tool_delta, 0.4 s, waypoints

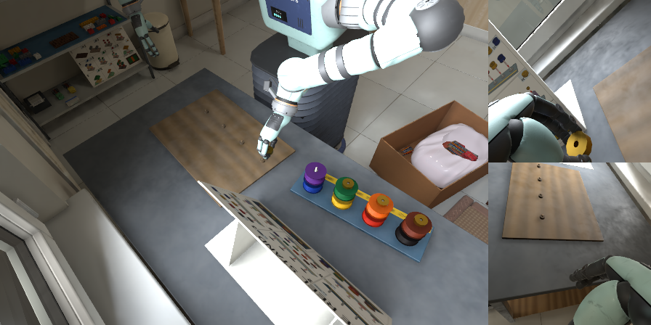R -363 599 1019, 30 89 33, 2 34 -94, 81, tips 13 -10 103, 18 89 104, 3 90 105. L 23 642 525, 0 100 0, 56 0 83, 20, tips 13 -23 104, 21 -57 105, 6 -56 104. Base. Camera 1500, -6 80 60, 100 7 0

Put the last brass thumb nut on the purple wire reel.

R500500500500500500500t500500500i500500500m500500500 L405511483500499499485t501488496i499507498m500505498 B500499500
